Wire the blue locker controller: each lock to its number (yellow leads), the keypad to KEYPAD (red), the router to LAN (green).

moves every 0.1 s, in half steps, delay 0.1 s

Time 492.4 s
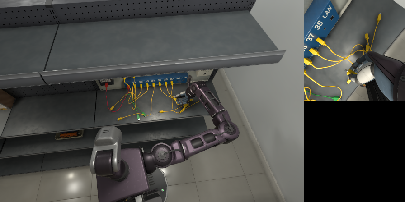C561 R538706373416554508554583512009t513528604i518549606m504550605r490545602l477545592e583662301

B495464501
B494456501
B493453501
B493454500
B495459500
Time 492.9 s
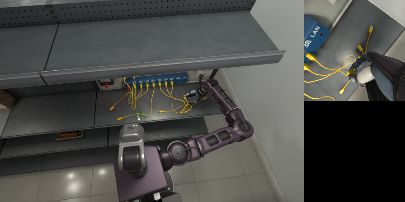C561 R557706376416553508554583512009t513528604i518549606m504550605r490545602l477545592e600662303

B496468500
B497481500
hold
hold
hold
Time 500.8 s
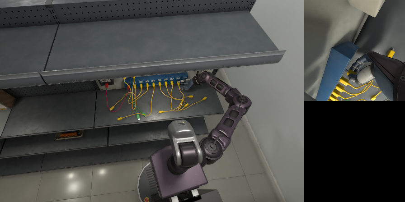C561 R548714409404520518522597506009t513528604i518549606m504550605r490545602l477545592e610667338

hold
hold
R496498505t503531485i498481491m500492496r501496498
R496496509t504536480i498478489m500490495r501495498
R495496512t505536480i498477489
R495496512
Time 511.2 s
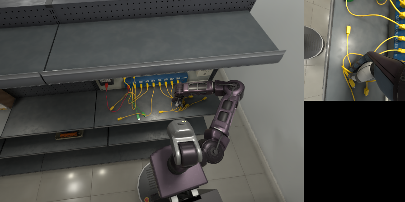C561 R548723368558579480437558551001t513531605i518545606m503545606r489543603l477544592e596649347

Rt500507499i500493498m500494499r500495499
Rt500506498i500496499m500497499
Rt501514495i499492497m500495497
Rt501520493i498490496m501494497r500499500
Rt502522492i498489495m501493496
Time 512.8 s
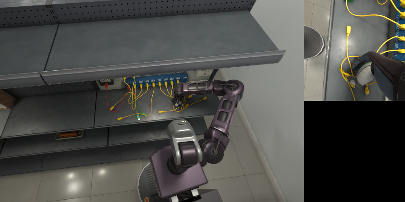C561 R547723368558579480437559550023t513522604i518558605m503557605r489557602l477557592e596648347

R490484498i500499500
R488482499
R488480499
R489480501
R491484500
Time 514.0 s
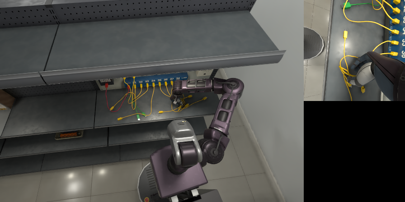C561 R544717368558579480437559550023t512522605i518557606m503557605r489557602l477558592e594646348

R503498496510482515500
R505498493513478516500
R503500494509482513500
R503500496508484511500
R501500497508484511500
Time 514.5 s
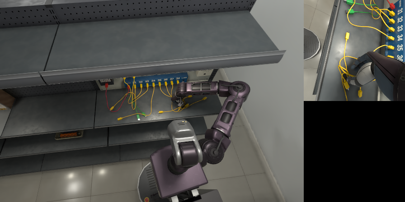C561 R545717368551586494424548545023t512522605i518557606m503557605r489557602l477558592e602648343

R503500496508484511500
R504502495508484511500
R504502495508484511500
R505502497510484511500
R505504497510482511500
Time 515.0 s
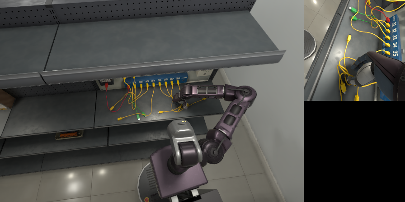C561 R546718368543590506415538537023t512522605i518557606m503557605r489557602l477558592e608650339

R507508496509482513500
R507512496507486510500
R506512499505492506500
R503510501502496504500
R501508502
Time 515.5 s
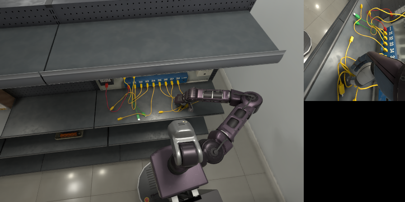C561 R548720368533593517408528528023t512522605i518557606m503557605r489557602l477558592e614654334

hold
hold
R499500498
Rt500506500i500494500m500495500r500496500l500495500
hold
Rt500506500i500494500m500495500r500496500l500495500
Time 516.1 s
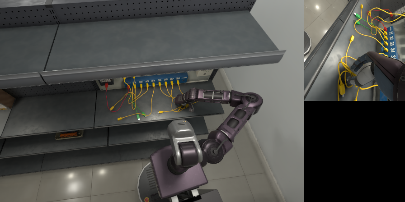C561 R548721368532593517408527528018t512524605i518554606m503555605r489556602l477556592e615655333

Rt500506500i500494500m500495500r500496500l500495500
Rt500505500i500494500m500495500r500496500l500495500
Rt500505500i500493500m500495500r500496500l500495500
Rt500506500i500493499m500495500r500496500l500495500
Rt500507500i500492498m500495500r500496500l500495500
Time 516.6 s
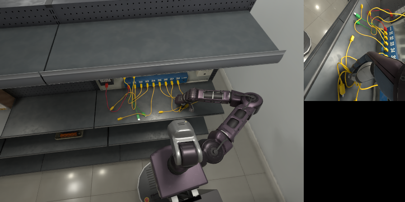C561 R548721368532593517408527528004t512531605i518547606m503548605r489550602l477549592e615655333

Rt500508499i500492498m500494500r500495500l500495500
Rt500508499m500493499r500495500l500495500
Rt500505498i499495498m500492498r500495500l500495500
Rt501513497i499493498m501495498r500493500
Rt502521494i499491497m501494497
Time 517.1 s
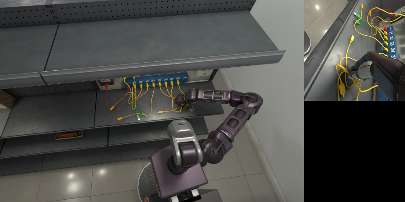C561 R548721368532593517408527528000t512530607i518542605m502543607r489542602l477541592e615655333

Rt502526491i498489495m501493496
hold
Rm501492496
hold
hold
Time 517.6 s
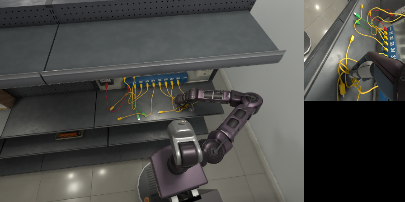C561 R548721368532593517408527528000t512533606i517542605m503543607r489538602l477540592e615655333

hold
hold
hold
hold
R497494499
R499488498
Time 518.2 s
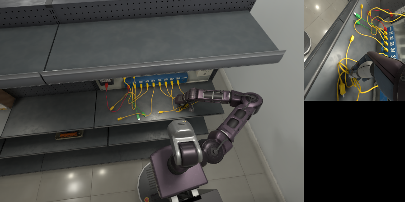C561 R548721368532593517408527528000t512533606i518541605m503543607r489538602l477540592e615655333

R498480496
R500474496
R500464496501500497500
R502460495e504478491
R500456496e506480490
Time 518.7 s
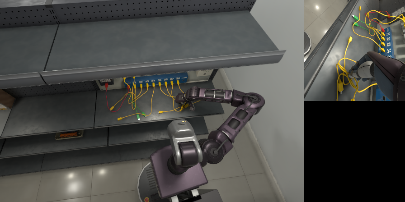C561 R549716368533593517408527528000t513533606i518541605m503542607r489538602l477540592e616653332

R502456495e507484487
R502454495498500501500
R503454494496500502500
R503454494493502504500
R503456494493502504500
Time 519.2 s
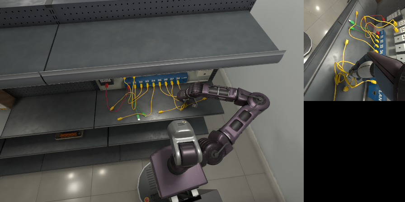C561 R550704367532593516408527528000t513533606i518541605m503542607r489538602l477540592e618649329

R503456494491502505500
R503458494492502506500
R504462495492504506500
R503466494493504504500
R503474496495502503500
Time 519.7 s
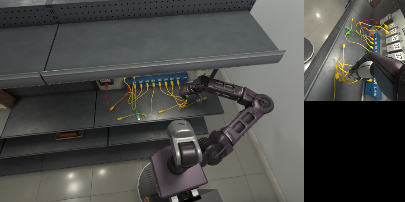C561 R551694366528596509407525528000t513533606i518541605m503542607r489538602l477540592e619647326

R500482496
R498490496498500501500
hold
R497498499
hold
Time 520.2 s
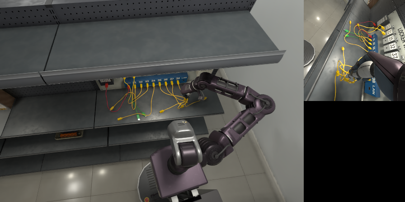C561 R552690365527596507407524528000t513533606i518541605m503542607r489538602l477540592e619647326

hold
hold
R501492502503496496500
R505484504508492494500
R507474510513486491500
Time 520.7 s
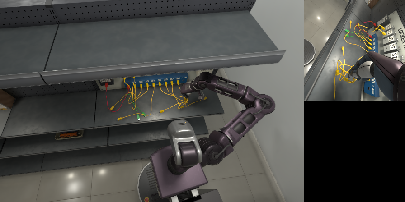C561 R552689366529595509407525526000t513533606i518541605m503542607r489538602l477540592e619646326

R513466516517480489500
R522464525519474485500
R530468532519468484500
R538482539511462483500
R545496542503460485500e501494497
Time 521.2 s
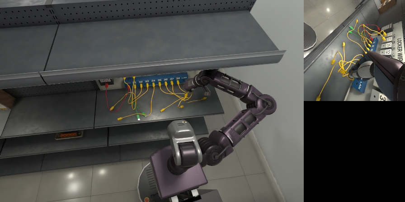C561 R558682372534590528406533510000t513533606i518541605m503542607r489538602l477540592e619645325

R546514546495458487500e496490502
R546524546491460487500e493494508
R541536544489462488500
R534542539490466489500
R526542532491472491500
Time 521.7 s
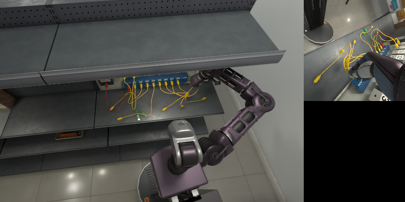C561 R570689385532588535413542474000t513533606i518541605m503542607r489538602l477540592e617645329

R519538524492478493500
R513528516495484494500
R510520511498488496500
R505512504499494498500
R500504500e496492502
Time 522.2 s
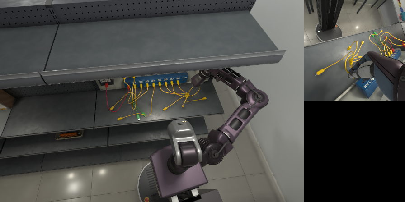C561 R574696390531588535419544460000t513533606i518541605m503542607r489538602l477540592e614646332

hold
hold
hold
hold
hold
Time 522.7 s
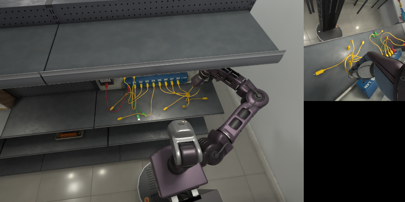C561 R574696390531588535419544461000t513533606i518541605m503542607r489538602l477540592e614645332

hold
R495496496500502504500
R491492496498504510500
R488486495496508518500
R485484492495512525500
R479478490495516534500
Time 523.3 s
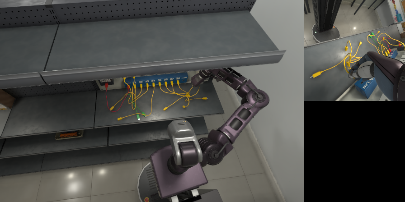C561 R572694389526591533415538462000t513533606i518541605m503542607r489538602l477540592e615646331

R476474488493520539500
R474468489493522542500
R474466489494522541500
R472462490499522541500
R471460488501524538500
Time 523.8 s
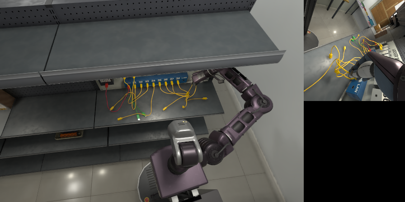C561 R566688387500597525403506477000t513533606i518541605m503542606r489538602l477540592e620649327

R471454488505526536500
R472450490507528535500
R475454491507524530500
R476460492506520524500
R479468495505516518500
